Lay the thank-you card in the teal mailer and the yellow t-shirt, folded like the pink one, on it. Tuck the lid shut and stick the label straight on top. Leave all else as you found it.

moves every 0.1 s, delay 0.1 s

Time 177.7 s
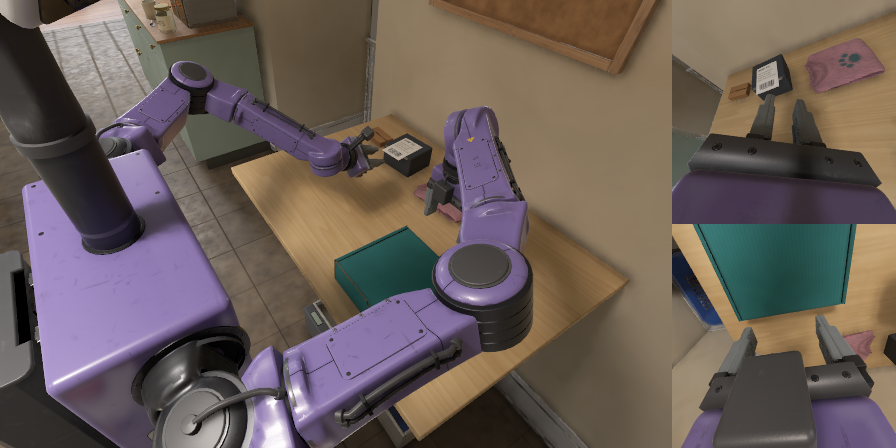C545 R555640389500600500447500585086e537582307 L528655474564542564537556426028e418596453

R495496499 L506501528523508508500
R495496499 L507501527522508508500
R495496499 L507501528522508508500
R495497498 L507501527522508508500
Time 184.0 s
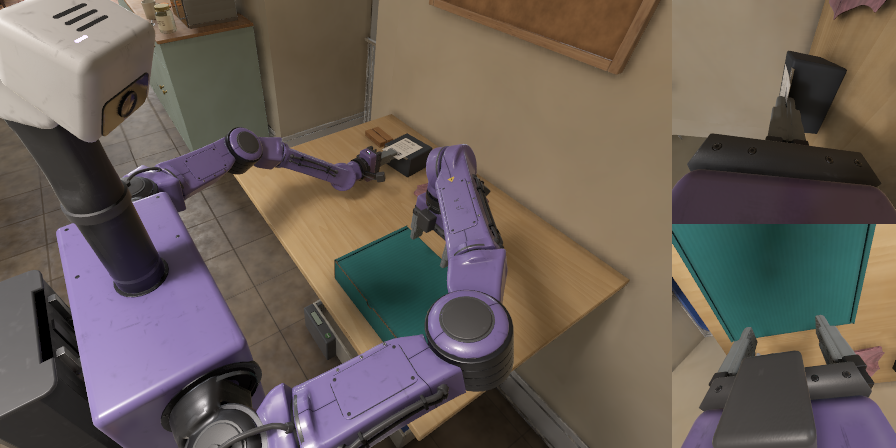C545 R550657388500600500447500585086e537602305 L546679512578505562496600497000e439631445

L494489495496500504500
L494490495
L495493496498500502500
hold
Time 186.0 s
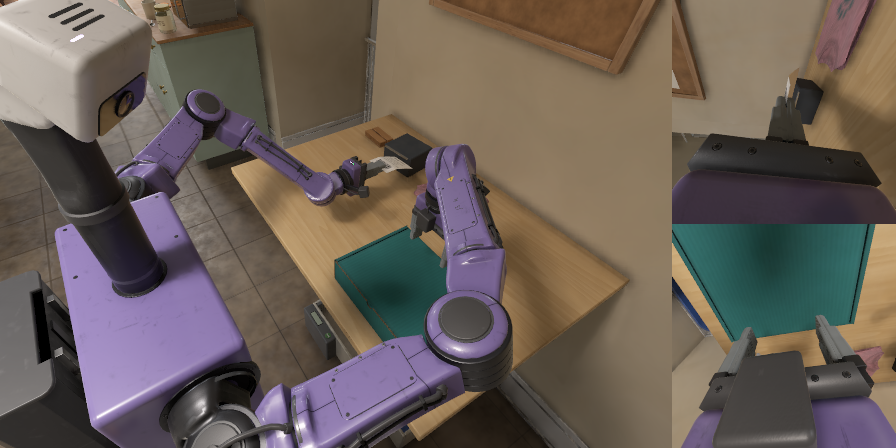C545 R550657388500600500447500585086e537602305 L532665474580508559493600495000e421612452

L489498440501502499500
L489498440500502499500
L490498440500502499500
L492499440500502499500
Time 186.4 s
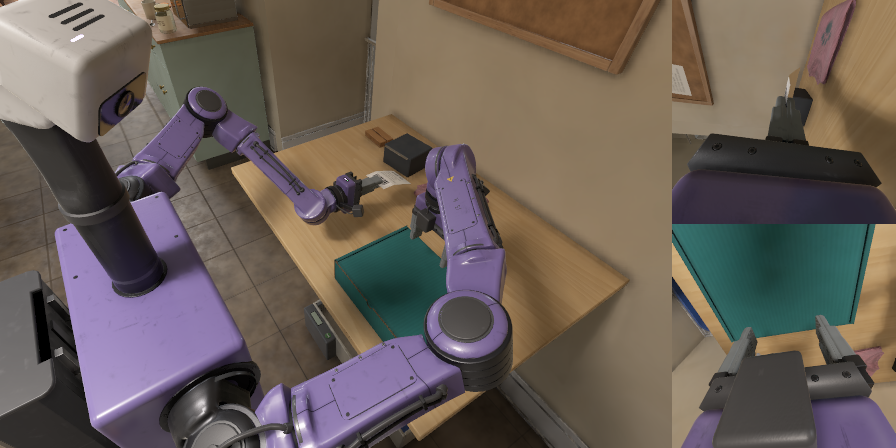C545 R550657388500600500447500585086e537602305 L528665456581508558494600496000e422610452

L494500440501502500500
L496500440501502500500e528501490
L497500440
L499501440500502499500
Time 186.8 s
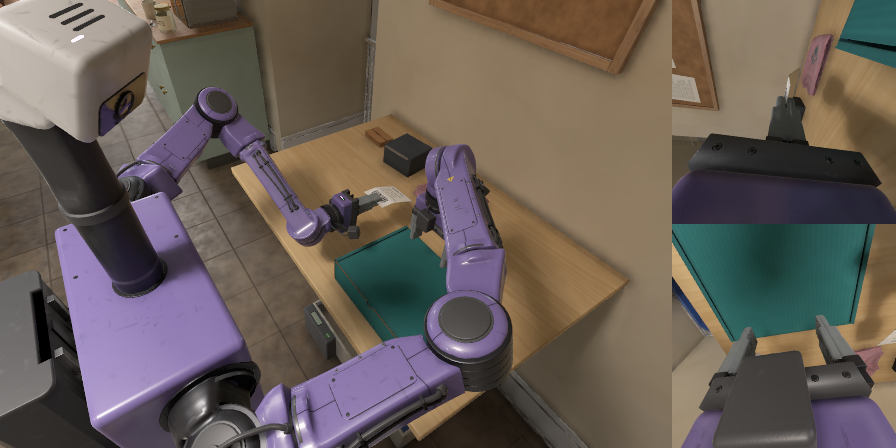C545 R550657388500600500447500585086e537602305 L526665437583507556494600496000e429609449

L500501440
L501501439500502499500
L501501440
L501501439
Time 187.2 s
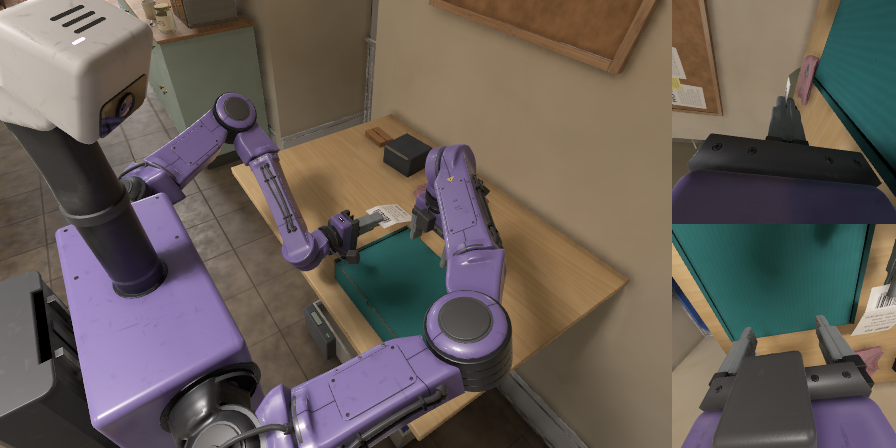C545 R550657388500600500447500585086e537602305 L526665419584506555495600496000e441609444

L502501440500501500500
L503501440500502500500
L505501443e538504461
L506502449e532505465
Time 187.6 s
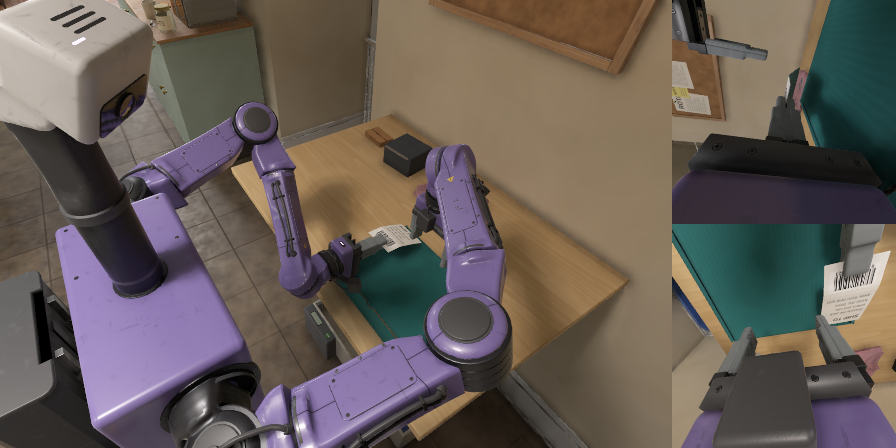C545 R550657388500600500447500585086e537602305 L527665400584506553495600497000e454609433

L507502456500501499500e527506467
L508502462e522506471
L510501466
L512502468500501500500
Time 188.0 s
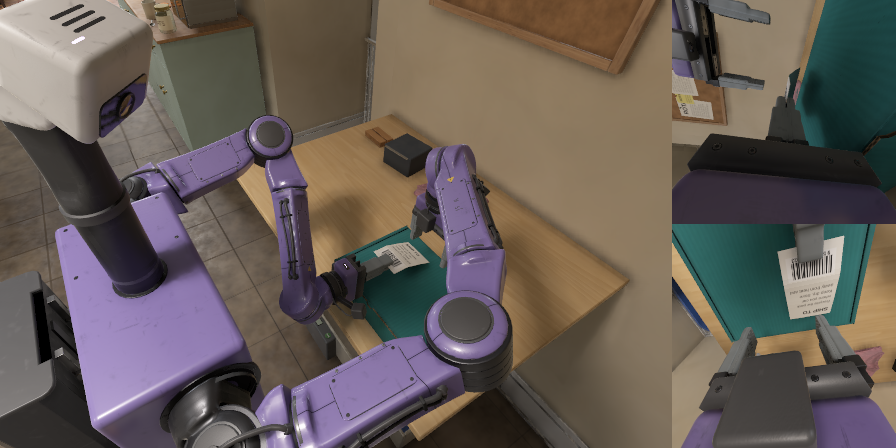C545 R550657388500600500447500585086e537602305 L529666387585505553496600497000e464611422

L512502469
L509502477
hold
hold
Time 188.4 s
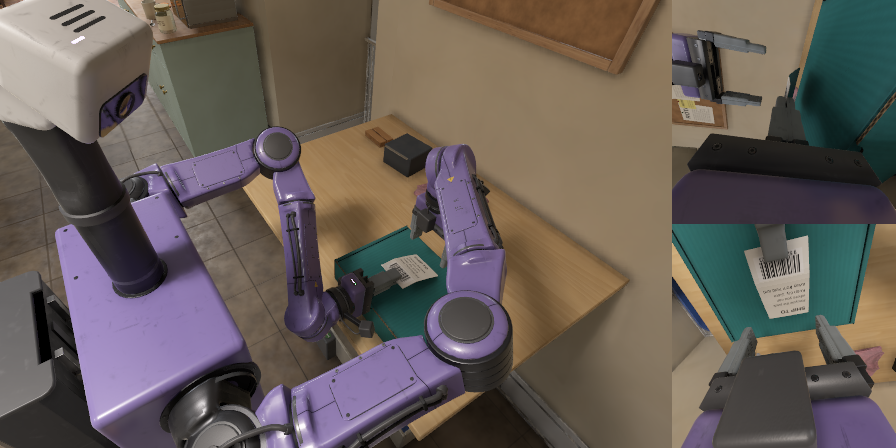C545 R550657388500600500447500585086e537602305 L532666378585505552496600497000e468613415

hold
hold
hold
R500506499500500500488 L501503500500500501500
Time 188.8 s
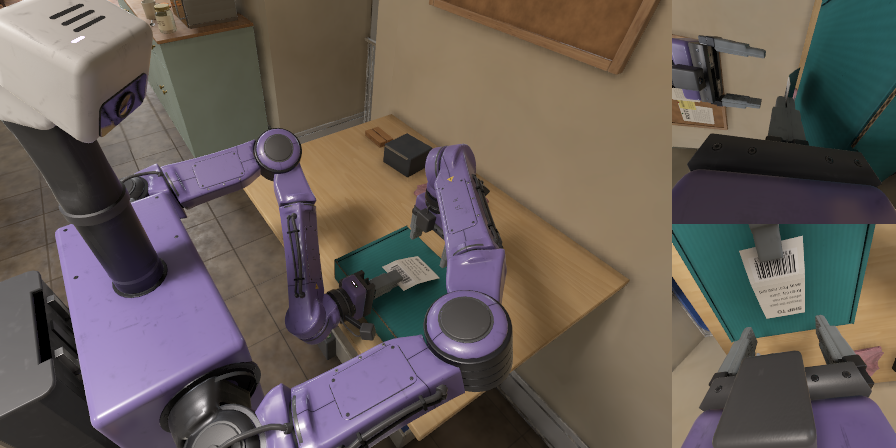C545 R550657388500600500447500585086e537602305 L533666377585505552496600497000e469613414

R499513499500500500477 L501506501
R499519500 L502508501
R499521500500500500491 L502509501499500501500
R499520500 L502509501499500502500
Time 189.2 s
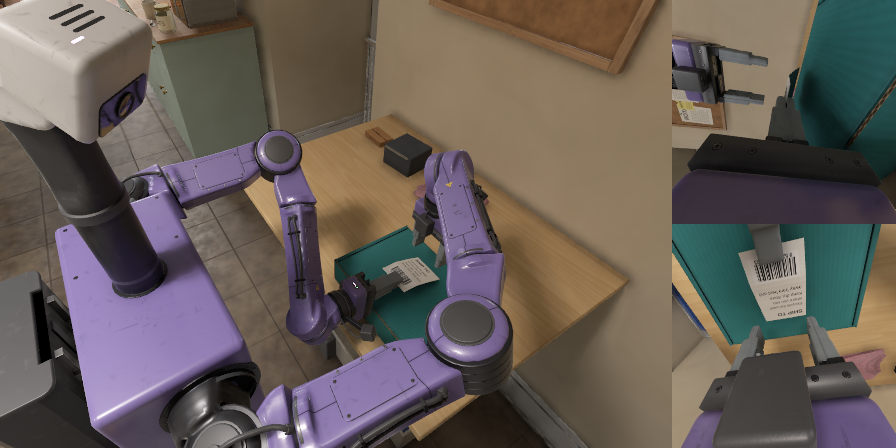C545 R550661388500600500447500585054e538603305 L533668377585506552495600497000e469614414

R499519499501501500493 L502509501
R499518499 L501509501499500502500
R499517499500500500493 L500508500
R499516500500500500500 L500508500499500501500
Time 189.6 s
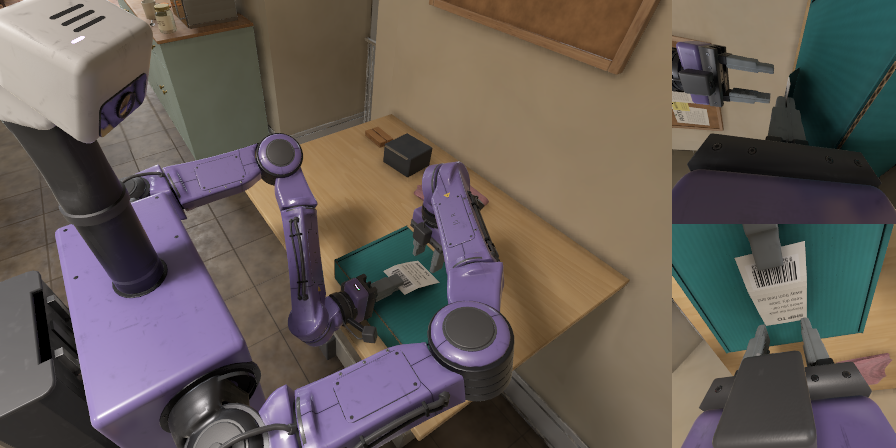C545 R550667387500600500448500585040e539606304 L534671378585508552493600496000e469616414

R499516500500500500492 L500507500499500501500
R499516500 L500507500
R499514499 L500507500499500501500
R499511499
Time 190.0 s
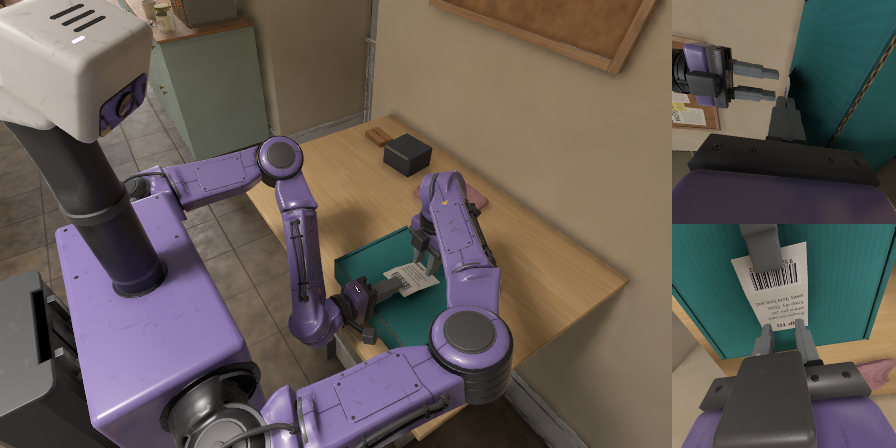C545 R549672387500600500448500585032e539609304 L534673378585510552492600495000e469618414

L500503500500500501500
hold
hold
hold
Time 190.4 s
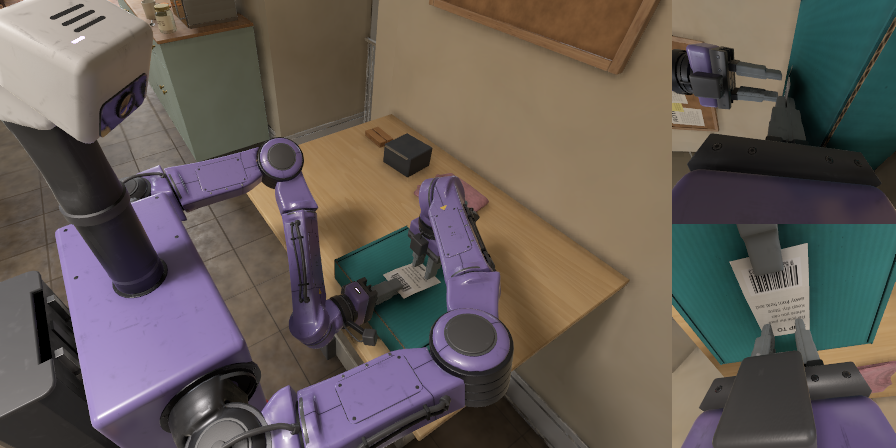C545 R549674387500600500448500585032e539610304 L534674378585511552491599495000e469619414

R501504500
R501508500
R501511501
R501512501
R501510501
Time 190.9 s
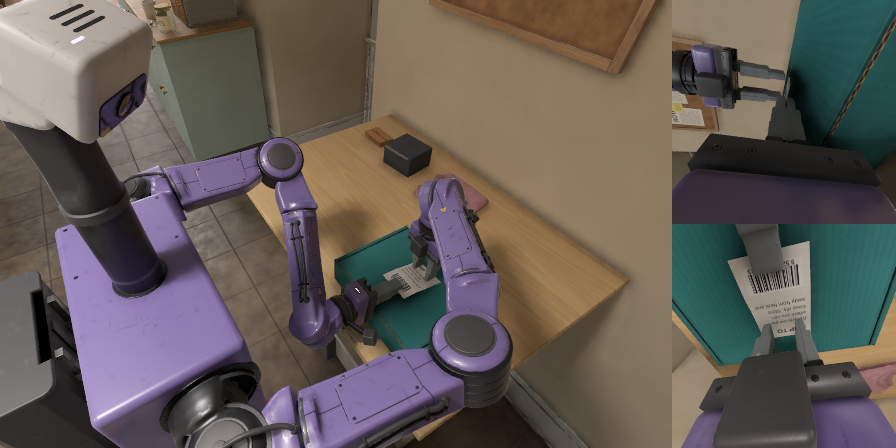C545 R549676387500600500448500585032e539611304 L534674378585511552491599495000e469619414

R500508500
R500506500
R500505500
R500504500
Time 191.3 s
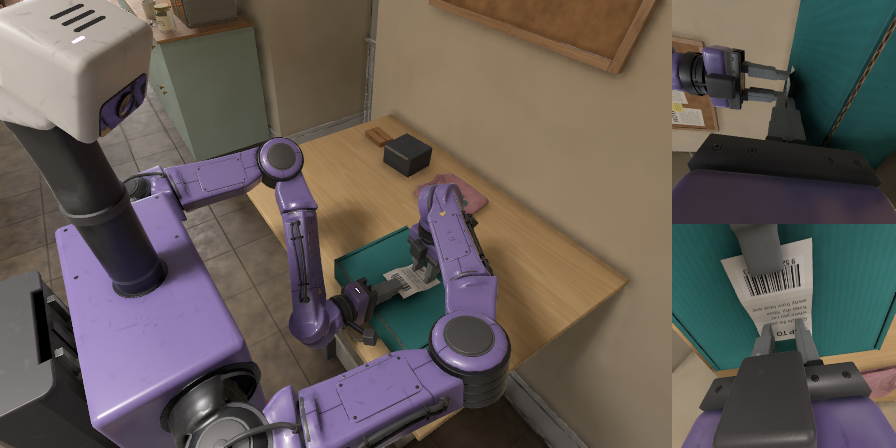C545 R550679387500600500448500585032e540613305 L534674378585511552491599495000e469619414

hold
hold
L500500500500500500513
hold
